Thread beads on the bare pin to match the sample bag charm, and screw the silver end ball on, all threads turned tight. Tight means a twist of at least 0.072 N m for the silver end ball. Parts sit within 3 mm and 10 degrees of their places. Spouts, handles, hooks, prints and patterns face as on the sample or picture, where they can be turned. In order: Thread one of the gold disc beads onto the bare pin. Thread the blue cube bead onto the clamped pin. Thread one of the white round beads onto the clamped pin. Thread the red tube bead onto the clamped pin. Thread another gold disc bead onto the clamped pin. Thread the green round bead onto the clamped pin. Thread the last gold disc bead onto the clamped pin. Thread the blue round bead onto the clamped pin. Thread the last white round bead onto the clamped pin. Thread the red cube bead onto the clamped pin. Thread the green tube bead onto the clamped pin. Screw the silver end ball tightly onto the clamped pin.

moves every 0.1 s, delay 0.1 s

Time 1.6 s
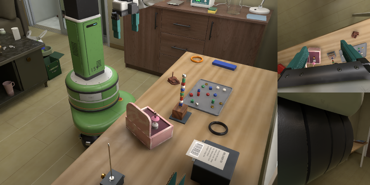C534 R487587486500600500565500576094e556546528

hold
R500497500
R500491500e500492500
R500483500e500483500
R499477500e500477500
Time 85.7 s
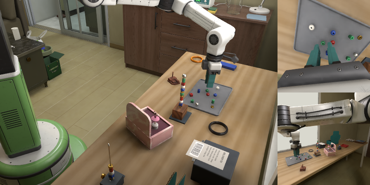C534 R582651491500600500499500400024e533568553

hold
R500504501
R500509502e500502499
R499515502
R500518501
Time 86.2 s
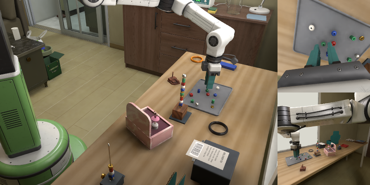C534 R582654492500600500499500400024e533569553

R499518501
R500512500
R500506500
hold
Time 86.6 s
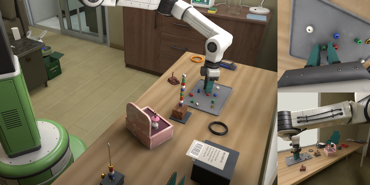C534 R582660492500600500499500400024e533572552

hold
R500499500500500500487
hold
hold
hold
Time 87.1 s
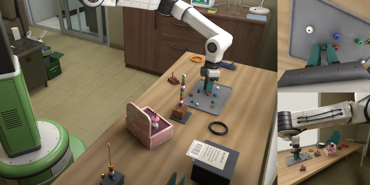C534 R582660492500600500499500400015e533572552

hold
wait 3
R500494500
R499486499
R499475497
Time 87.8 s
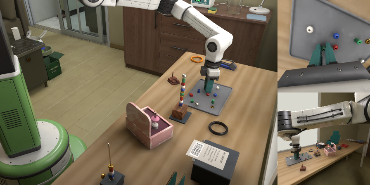C534 R582656492500600500499500400015e533571552

R497467491e504479500
R492465478e507477492
R487467464e508480485
R483472455e510486476
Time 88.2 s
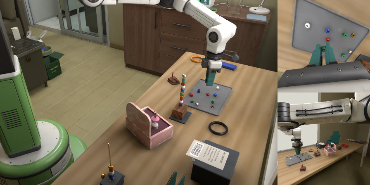C534 R579644484500600500499500400015e535563550

R482476452e510488472
R480478452e510488469
R480478453e508489470
R478478453e507490468
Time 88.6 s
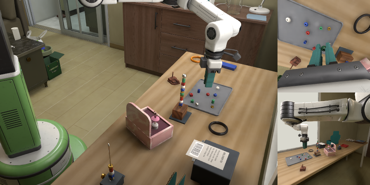C534 R571634464500600500499500400015e539558537

R477479453e506488467
R475480454
R474480456
R472479456
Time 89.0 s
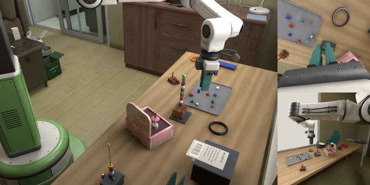C534 R559624442500600500499500400015e541553523

R470480457e500488466
R468481459e499487465
R466481460e497488465
R464483461
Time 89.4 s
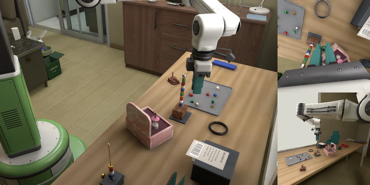C534 R548617427500600500499500400015e541548508

R463485462
R462485462e492491462
R461489462
R460490462
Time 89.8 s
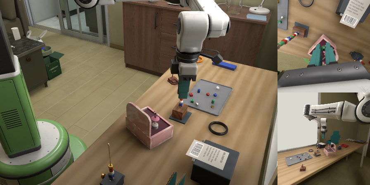C534 R531612411500600500499500400015e537546493

R460491462
R460492461e483495458
R460493462e481494460
R460493463e479498460
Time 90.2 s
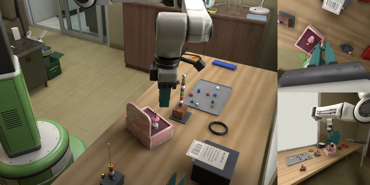C534 R515608395500600500499500400015e530544475

R459494463e476499460
R459495462e473500460
R459495462e470499461
R459496463e467500461
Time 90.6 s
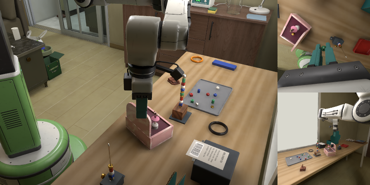C534 R495606377500600501499501400015e519544458

R459498464e465502463
R464504468e467507468
R471510474e471508474
R482513484
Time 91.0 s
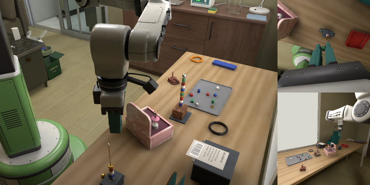C534 R481608365500600501499501400015e505546445

R492512492
R498508498
hold
R500500500
